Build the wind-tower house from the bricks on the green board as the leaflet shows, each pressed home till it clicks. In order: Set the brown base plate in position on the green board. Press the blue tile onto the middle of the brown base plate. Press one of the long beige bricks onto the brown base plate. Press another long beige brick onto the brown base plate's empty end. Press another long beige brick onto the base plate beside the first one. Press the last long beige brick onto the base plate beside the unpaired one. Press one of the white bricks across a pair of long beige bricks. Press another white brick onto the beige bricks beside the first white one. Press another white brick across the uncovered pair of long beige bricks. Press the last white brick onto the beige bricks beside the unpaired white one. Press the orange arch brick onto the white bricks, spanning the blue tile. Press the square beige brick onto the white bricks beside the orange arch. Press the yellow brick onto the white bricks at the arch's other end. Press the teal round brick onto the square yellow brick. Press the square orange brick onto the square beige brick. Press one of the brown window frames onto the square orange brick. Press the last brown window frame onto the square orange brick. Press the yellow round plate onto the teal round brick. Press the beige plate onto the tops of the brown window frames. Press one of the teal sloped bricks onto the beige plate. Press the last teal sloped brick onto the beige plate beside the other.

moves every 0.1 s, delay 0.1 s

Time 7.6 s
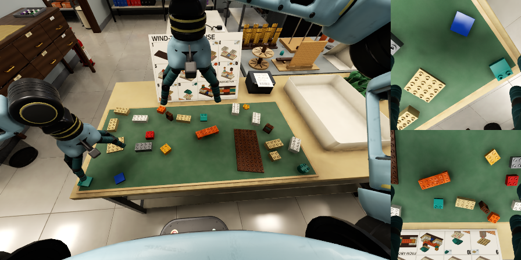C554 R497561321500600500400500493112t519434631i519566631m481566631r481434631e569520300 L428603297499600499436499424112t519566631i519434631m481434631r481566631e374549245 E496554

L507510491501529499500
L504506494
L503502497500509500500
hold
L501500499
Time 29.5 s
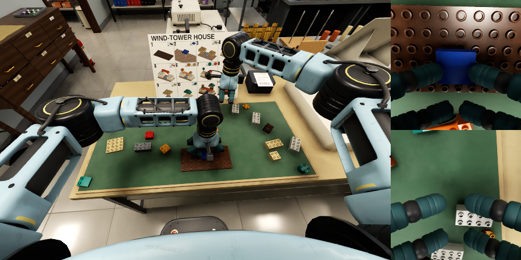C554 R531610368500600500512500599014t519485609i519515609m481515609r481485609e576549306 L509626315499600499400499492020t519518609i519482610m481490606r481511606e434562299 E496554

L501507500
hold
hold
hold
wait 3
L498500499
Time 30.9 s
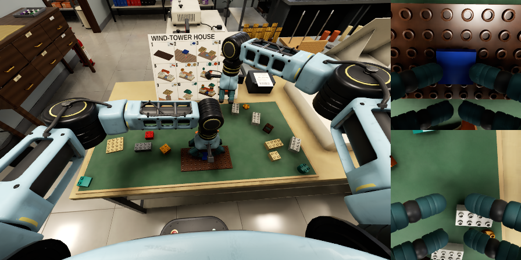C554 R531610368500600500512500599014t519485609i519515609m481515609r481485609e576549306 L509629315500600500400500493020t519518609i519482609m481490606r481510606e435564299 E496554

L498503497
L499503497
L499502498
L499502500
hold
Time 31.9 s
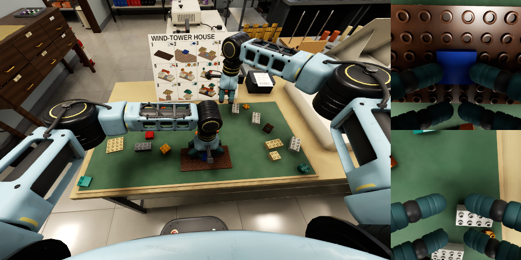C554 R531610368500600500512500599014t519485609i519515609m481515609r481485609e576549307 L509630315501600501400501492020t519518609i519482609m481490606r481510606e435565299 E496554

L500507499
L499508499
hold
hold
L500503499
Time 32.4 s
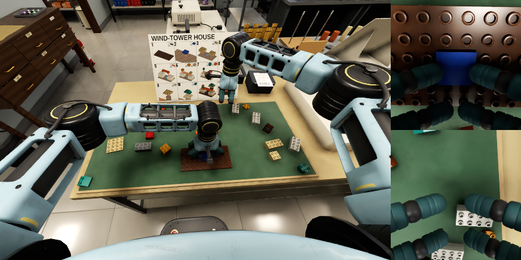C554 R531610369500600500512500599014t519485609i519515609m481515609r481485609e576549307 L509631315501600501400501492020t519518608i519482608m481490606r481510606e435566299 E496554

L500500499
hold
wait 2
L500499499t500496499i500506497
L500498499t500499499i500502499
L500492499t500501500i500499500m500499500r500501500
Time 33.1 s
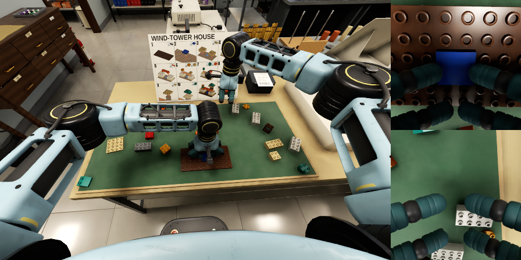C554 R531609368500600500512500599014t519485609i519515609m481515609r481485609e576549306 L509631315501600501400501492020t519518609i519482609m481490606r481510606e435565298 E496554

R499499498 L498486500t500504500i500497500m500497500r500503500e499489502
R496499498 L491477502t500506500i500494500m500494500r500506500e492485502
R492500497e493499502 L481471505t500508503i500492503m500486504r500514504
R486501496e490497502 L465469511500499500500t500506502i500494502m500486505r500514505
R480501495e487499503 L451470516
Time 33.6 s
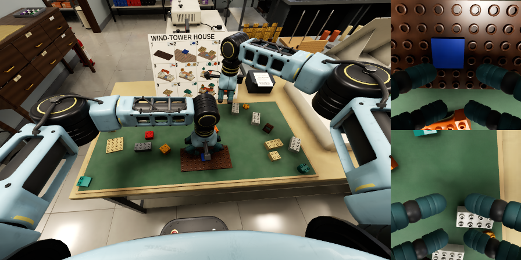C554 R529610368500600500512500599014t519485609i519515609m481515609r481485609e575549307 L506624316501600501400501492033t519525610i519476610m481482608r481518607e432562299 E496554

R473502493e483502504 L440474519
R466503491e479503504 L434478521m500497501r500503501
R460504489e476503503 L431482521r500502501
R456505488e469503505 L430485522500499501500
R453506487501501500500 L429488522
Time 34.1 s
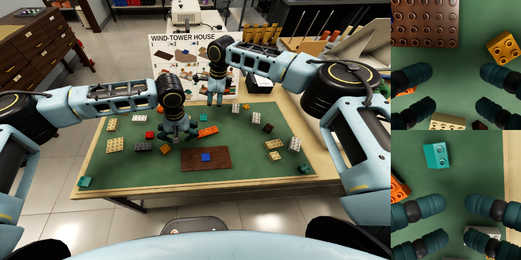C554 R518611365500600500512500599014t519485609i519515609m481515609r481485609e570549308 L482615324502600501400502491037t519527611i519474611m481474611r481526611e413556294 E496554

R451507487 L429490523
R451508487 L428492523
R452509487500500500500 L428494523
R456510488 L428496523500499502500
R460511489 L429498523
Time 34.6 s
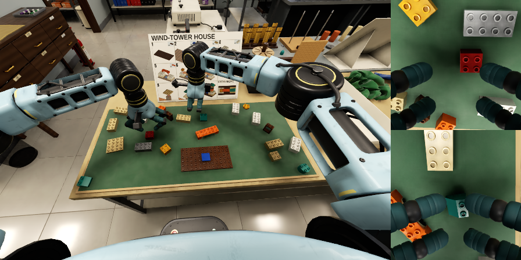C554 R499614361500600500513500599014t519485609i519515609m481515609r481485609e556550309 L454611333501600501400502490037t519527611i519474611m481474611r481527611e397554283 E496554

R468512491 L429500523e482497482
R474512492 L430502522
R483512494 L430505522500499501500
R490510496 L432509521
L439514519
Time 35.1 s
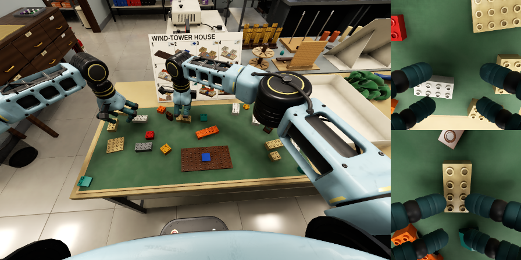C554 R487619358501600500513500599014t519485609i519515609m481515609r481485609e545554307 L426612343501600501401501489037t519527611i519474611m481474611r481527611e389554276 E496554

L449519516
L465520511
L479518507
L490513503
hold
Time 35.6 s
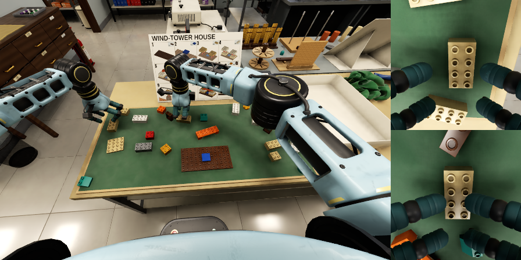C554 R486621358500600500513500599014t519485609i519515609m481515609r481485609e543555307 L409619348501600500401501489037t519527611i519474611m481474611r481527611e388557274 E496554

hold
hold
hold
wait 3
R502500498 L503499498
hold
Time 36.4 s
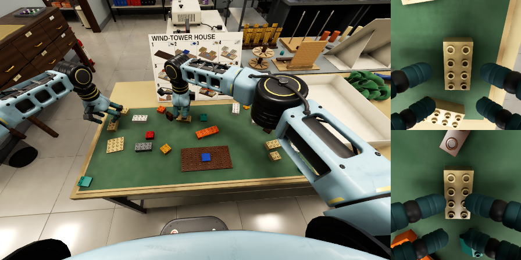C554 R486620358500600500513500599014t519485609i519515609m481515609r481485609e543555307 L409621348500600501401500489037t519527611i519474611m481474611r481527611e388557274 E496554

hold
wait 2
Rt500498502i500502502m500502503r500498503
Rt500488513i500512513m500512514r500488514
Rt500471521i500531521m500531522r500469522
Rt500459519i500544519m500544519r500456519
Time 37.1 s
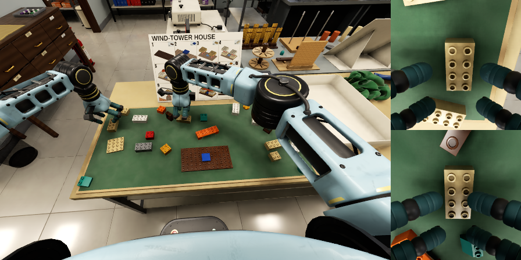C554 R487621358500600500513500599026t519478617i519520616m481520616r481480616e544555307 L409621348500600501401500489037t519527611i519474611m481474611r481527611e388557274 E496554

Rt500462510i500540511m500540511r500461511
Rt500476502i500524503m500524503r500476503
Rt500489499i500513499m500513499r500487499
Ri500505499m500505499
hold
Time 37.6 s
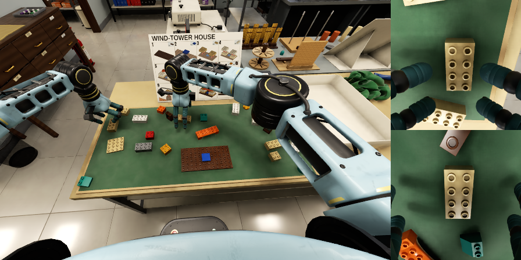C554 R487621358500600500513500599112t519435631i519564632m481564632r481436632e544555307 L409621348500600501401500489037t519527611i519474611m481474611r481527611e388557274 E496554

Rt500512500i500489500m500489500r500511500
R501500499
Rt500511500i500489500r500511500
R501501500500501500500t500510499i500490499m500491499r500510499
R501501500t500510499i500490499m500490499r500510499
R501501500t500511500i500490500m500490500r500511500
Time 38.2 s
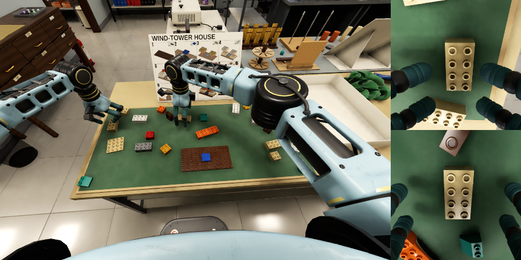C554 R487621358500600500513500599089t519448632i519553632m481553632r481447631e543555307 L409621348500600501401500489037t519527611i519474611m481474611r481527611e388557274 E496554

R501501500t500512500i500489500m500489500r500512500
R501501500500501501500t500512500i500488500m500489500r500512500
R501501499t500512500i500489500m500489500r500512500
R501501499t500505500i500489500m500489500r500511500
R501503499t500505500i500495500m500495500r500505500
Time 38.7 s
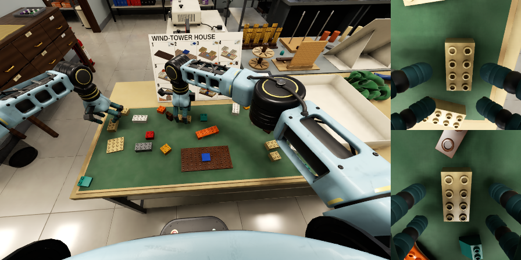C554 R486622358500600500515500599055t519466631i519537631m481538631r481464631e543556307 L409621348500600501401500489037t519527611i519474611m481474611r481527611e388557274 E496554

R501505499i500495500m500495500r500504500
R501508499t500504499i500495499m500495499r500505499
R502511499t500511497i500483496m500482496r500517496
R502511498t500504499i500494499m500494499r500505499
R502509498t500498501i500502501m500501501r500497501
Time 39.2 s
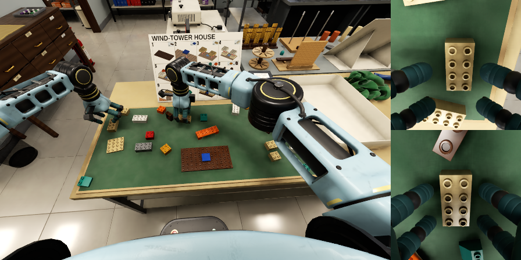C554 R486624359500600500515500599037t519474630i519527630m481527631r481474630e542557306 L409621348500600501401500489037t519527611i519474611m481474611r481527611e388557274 E496554

R501505498
Ri500507501m500506501
Ri500503500m500503500
Rt500499500
hold
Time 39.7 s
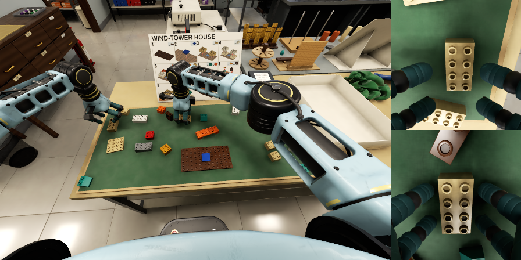C554 R486627358500600500515500599041t519471631i519529631m481529631r481471631e542559306 L409621348500600501401500489037t519527611i519474611m481474611r481527611e388557274 E496554

hold
Rt500505500i500495500m500495500r500505500
hold
Rt500505500m500495500r500506500
Rt500505500i500495500m500495500r500506500
Rt500505500i500495500m500495500r500506500
Rt500505500i500495500m500495500r500506500
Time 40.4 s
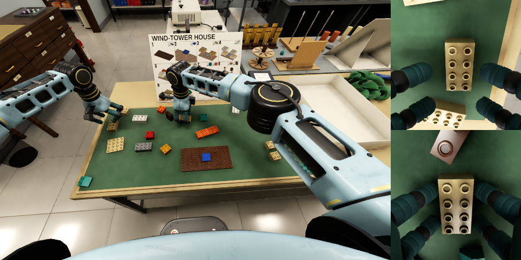C554 R486627358500600500515500599031t519477631i519524631m481524631r481477631e542559306 L409621348500600501401500489037t519527611i519474611m481474611r481527611e388557274 E496554

Rt500506498i500490497m500490497r500511497
Rt500519492i500471487m500471487r500529486
Rt500530484i500456473m500456472r500543472
Rt500532482i500454468m500453467r500546467
Rt500530483
Ri500454468r500544468
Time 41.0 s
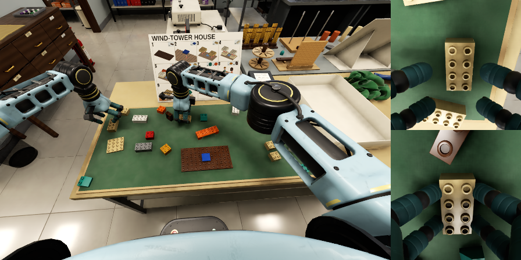C554 R486627358500600500515500599024t519481630i519522631m481522631r481481631e542559306 L409621348500600501401500489037t519527611i519474611m481474611r481527611e388557274 E496554

hold
hold
R502494499
R502489498
R506482493501499500500
R511477486e525484507
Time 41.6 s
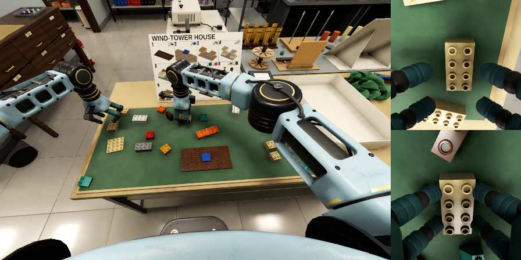C554 R487625358500600500515500599024t519481630i519522631m481522631r481481631e542558306 L409621348500600501401500489037t519527611i519474611m481474611r481527611e388557274 E496554

R520476474501497500500e542479507 Le501498501
R530478462500495500500e554479506 L502498499
R538482452500494500500e564479501
R542487446499493500500
R544491442499493499500
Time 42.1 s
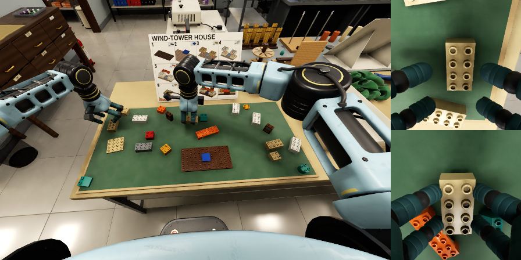C554 R496617347500600502509498600024t519481630i519522631m481522631r481481631e560550309 L409621348500600501401500489037t519527611i519474611m481474611r481527611e388557274 E496554

R545494441499493499500
R545497441499493499500
R545500441499493500500
R545504442499493500500e549496478
R543508444499493499500e545498477
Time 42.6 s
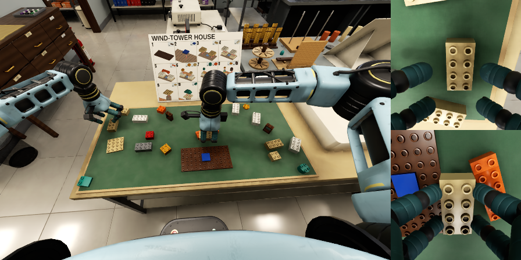C554 R513615324500600503500497600024t519481630i519522631m481522631r481481631e584546304 L409620348500600501401500489037t519527611i519474611m481474611r481527611e388557274 E496554

R538513451499494499500
R530516459499495499500
R520518473
R511518484
R505513492t500529485r500544469
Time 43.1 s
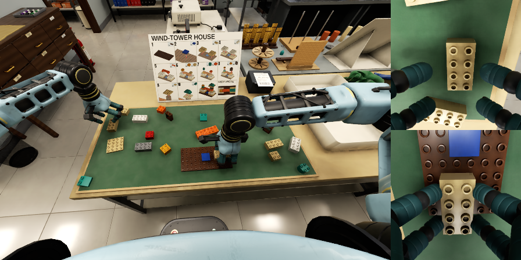C554 R526620308500600503493497600024t519481630i519522631m481522631r481481631e599547296 L409620349500600501401500489037t519527611i519474611m481474611r481527611e388557275 E496554

hold
hold
L500499499
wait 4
R500500500
hold
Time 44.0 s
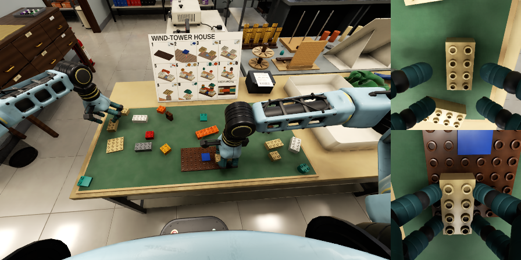C554 R526623307500600503492497600024t519481630i519522631m481522631r481481631e600549296 L409620349500600501401500489037t519527611i519474611m481474611r481527611e388557275 E496554

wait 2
Lt500501501i500499501m500499501
Lt500505507i500495507m500495507r500505507
Lt500517516i500482516m500482516r500517516
Lt500530519i500469519m500469519r500531519
Lt500533512i500470514m500470514r500530514
Lt500522505i500480507m500480507
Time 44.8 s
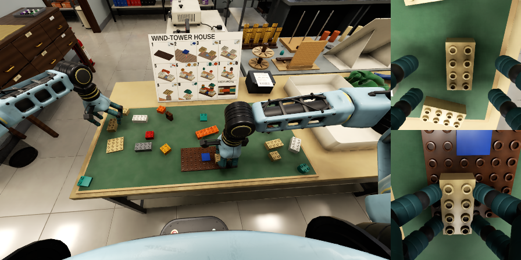C554 R526623307500600503492497600024t519481630i519522631m481522631r481481631e599549296 L409620349500600501401500489081t519550629i519452628m481452628r481547628e388557275 E496554

Lt500511500i500487501m500487501r500513501
Lt500503500r500507500
hold
Lt500494500i500506500m500506500r500494500
R500500499500500501500t500528486i500454467m500453466 L500500499t500487500i500512500m500512500r500488500
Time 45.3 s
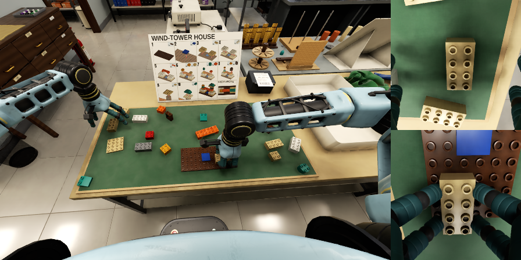C554 R526623307500600503492497600024t519481630i519522631m481522631r481481631e599549296 L409620349500600501401500489112t519566631i519435631m481435631r481566631e388557275 E496554

R500501499500499501500 Lt500488500i500512500
R500502499 L499501499t500488500i500511500m500511500r500490500
R501503499 L499501499t500488500i500511500m500511500r500489500
R500503499 L499501499t500488500i500511500m500511500r500489500
L499501499t500488500i500511500m500511500r500490500
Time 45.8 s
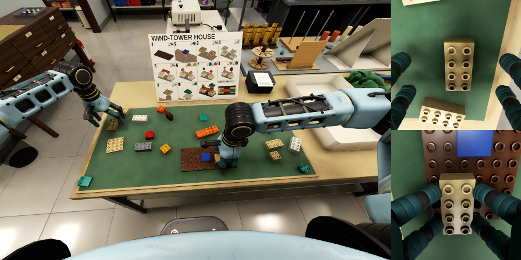C554 R526624307499600503492497600024t519481630i519522631m481522631r481481631e600549296 L408621349500600501401500489079t519547631i519452632m481451632r481549632e388557274 E496554

R500501500 L499501499t500488500i500511500m500510500r500490500
L499501499499500500500t500488500i500511500m500511500r500489500
R501501500 L499501499t500495500i500511500m500511500r500489500
R502501500 L500502500t500495500i500505500m500505500r500490500
R501503499 L500505500i500505500m500505500r500495500
